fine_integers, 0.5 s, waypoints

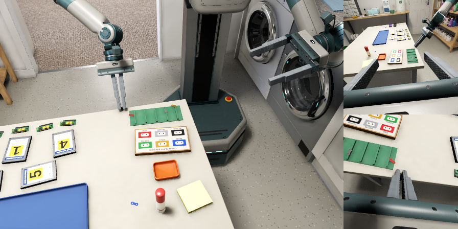R 481 -445 17, 61 6 -79, 10 -100 0, 7. L 579 8 232, 7 -95 -31, -100 -9 4, 128. Camera 1232 -356 736, -69 9 -72, 12 99 1
48137,-44454,1682,-29398,-1440,-9986,697,57909,760,23162,15238,-13507,10676,12800

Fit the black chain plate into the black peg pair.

47810,-44501,1562,-29386,-1447,-9993,849,57879,788,23153,15226,-13511,10688,12800
